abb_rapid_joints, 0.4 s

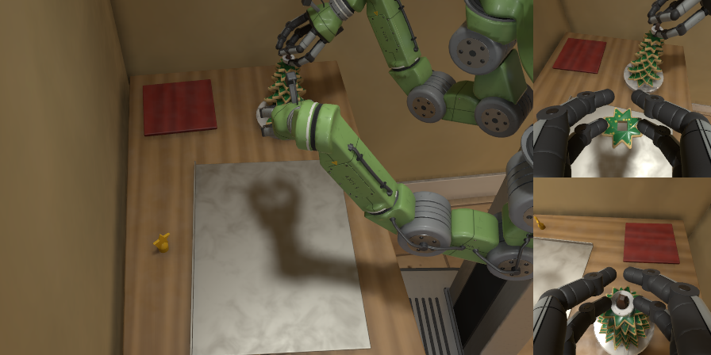R joints 39 -33 90 88 86 -132 111, 483 -329 1089, 75 16 -65, 20 -98 0, 6, tips 18 -13 145, 18 9 145, -18 20 147, -18 -20 146. L joints -12 -2 87 57 97 -137 106, 501 -71 1133, 18 -74 -64, -97 -24 0, 16, tips 18 17 145, 18 -16 145, -18 -24 146, -18 25 146. Torso joints 640. Base. Camera 561 802 2013, -2 -63 -78, -100 2 1
T_ROB_R: MoveAbsJ [38.5,-32.9,89.8,88.2,85.7,-131.9,111.2], vmax, fine, tool0;
T_ROB_R: g_MoveTo 6.2;
T_ROB_R: Set_thumb [18.4,-12.9,145.2];
T_ROB_R: Set_index [18.4,9.3,144.7];
T_ROB_R: Set_middle [-18.4,19.6,146.7];
T_ROB_R: Set_ring [-18.4,-19.8,146.4];
T_ROB_L: MoveAbsJ [-12.3,-2.0,86.9,56.8,97.4,-136.5,106.0], vmax, fine, tool0;
T_ROB_L: g_MoveTo 16.5;
T_ROB_L: Set_thumb [18.4,16.6,145.4];
T_ROB_L: Set_index [18.4,-15.9,145.0];
T_ROB_L: Set_middle [-18.4,-23.7,146.5];
T_ROB_L: Set_ring [-18.4,25.4,146.4];
Set_torso [639.6];
Set_base [0.0,0.0,0.0];

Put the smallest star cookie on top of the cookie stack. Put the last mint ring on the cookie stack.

T_ROB_R: MoveAbsJ [38.4,-33.4,88.1,89.4,84.5,-130.6,109.8], vmax, fine, tool0;
T_ROB_R: g_MoveTo 16.5;
T_ROB_R: Set_thumb [18.4,-18.9,146.2];
T_ROB_R: Set_index [18.4,17.3,145.7];
T_ROB_R: Set_middle [-18.4,18.6,145.7];
T_ROB_R: Set_ring [-18.4,-18.7,145.4];
T_ROB_L: g_MoveTo 16.0;
T_ROB_L: Set_thumb [18.4,17.1,145.5];
T_ROB_L: Set_index [18.4,-15.5,144.7];
T_ROB_L: Set_middle [-18.4,-17.0,145.0];
T_ROB_L: Set_ring [-18.4,18.5,144.6];
